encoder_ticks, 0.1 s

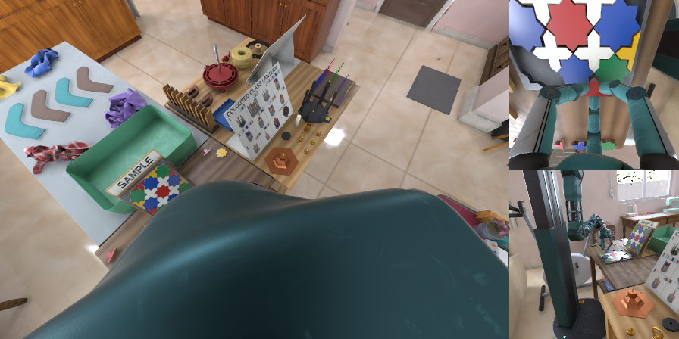R joints -79 -14 119 -40 -95 -108, 192 212 48, 0 0 -100, -100 0 0, 14, tips 0 -18 152, 15 9 151, -10 6 152. Torso joints 709. Base. Camera 84 -24 820, 37 -16 -91, -40 -92 0
1147,1893,3402,1598,971,819,14,0,-18,152,15,9,151,-10,6,152,709,0,0,2048

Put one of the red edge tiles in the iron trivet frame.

1147,1893,3398,1599,974,821,0,0,-11,149,6,6,147,0,-1,146,709,0,0,2048
